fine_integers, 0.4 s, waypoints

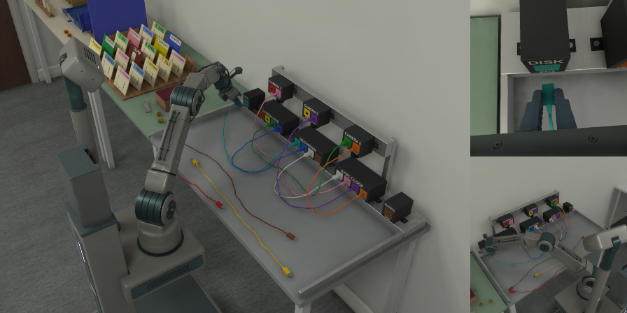R 662 422 68, 50 0 -87, 3 -100 2, 14. Base. Camera -366 -1210 1279, 41 67 -62, 84 -54 -2
66187,42249,6808,30277,551,8036,1438,0,0,0

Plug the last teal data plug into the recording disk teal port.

67706,42207,6820,30396,515,8061,21,-4,0,-2
